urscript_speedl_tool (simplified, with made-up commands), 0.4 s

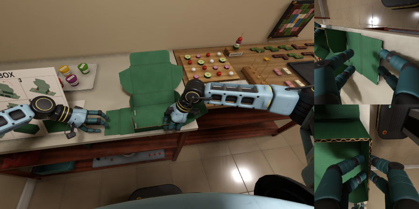R 54 556 278, -32 94 -10, 14 -6 -99, 0, tips 18 -9 129, 19 4 129, -19 7 130, -19 -6 130. L -249 550 281, 67 74 10, -73 67 -12, 45, tips 19 31 131, 19 -30 131, -19 -31 131, -19 31 131. Base. Head -7 55. Camera 604, 0 82 58, 100 0 0

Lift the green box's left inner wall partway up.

right: speedl(in_tool([-0.004, 0.005, -0.032, -0.01, -0.11, -0.02]), a=5)
right: rq_move(255)
right: set_thumb([0.000, 0.000, 0.000])
right: set_index([0.000, 0.000, 0.000])
right: set_middle([0.000, 0.000, 0.000])
right: set_ring([0.000, 0.000, 0.000])
left: speedl(in_tool([0.000, -0.029, 0.059, 0.12, 0.01, 0.00]), a=5)
left: rq_move(147)
left: set_thumb([0.000, 0.000, 0.000])
left: set_index([0.000, 0.000, 0.000])
left: set_middle([0.000, 0.000, 0.000])
left: set_ring([0.000, 0.000, 0.000])
set_base([0.000, 0.000, 0.000])
set_head([0.00, 0.00])
